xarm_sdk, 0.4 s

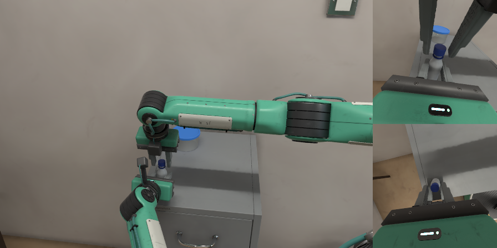R 743 130 98, 18 -19 -97, -73 -68 0, 35. L 750 122 41, 61 -75 -26, -77 -63 0, 29. Camera 48 561 673, 70 -53 -48, -60 -80 0
right.set_servo_cartesian([742.9, 130.3, 97.6, 179.9, -15.1, -47.0])
right.set_gripper_position(274)
left.set_servo_cartesian([750.1, 121.7, 40.5, 179.3, -74.8, -50.0])
left.set_gripper_position(222)

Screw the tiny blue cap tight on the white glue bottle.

right.set_servo_cartesian([742.2, 128.3, 100.5, 180.1, -15.2, -19.2])
left.set_servo_cartesian([750.0, 121.6, 40.1, 179.5, -74.8, -50.1])
left.set_gripper_position(2)
